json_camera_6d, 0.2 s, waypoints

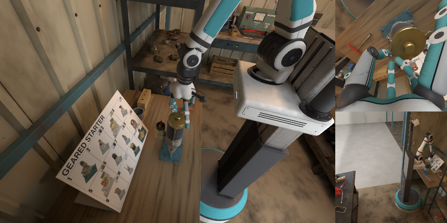R 52 -13 701, -9 71 70, -99 -14 1, 19, tips 0 -18 147, 112 -37 129, 10 14 146, -10 14 147, -112 -37 130. Camera 1498, 8 -71 -70
{"arm": {"position": [0.052, -0.013, 0.701], "rotation": [-0.106, 0.690, -0.716, -0.990, -0.141, 0.012], "gripper": 0.019, "thumb": [0.000, -0.018, 0.147], "index": [0.112, -0.037, 0.129], "middle": [0.010, 0.014, 0.146], "ring": [-0.010, 0.014, 0.147], "little": [-0.112, -0.037, 0.130]}}

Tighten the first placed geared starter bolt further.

{"arm": {"position": [0.052, -0.011, 0.703], "rotation": [0.073, 0.703, -0.707, -0.993, -0.014, -0.116], "gripper": 0.019, "thumb": [0.000, -0.018, 0.147], "index": [0.112, -0.037, 0.129], "middle": [0.010, 0.014, 0.146], "ring": [-0.011, 0.014, 0.146], "little": [-0.113, -0.037, 0.129]}}
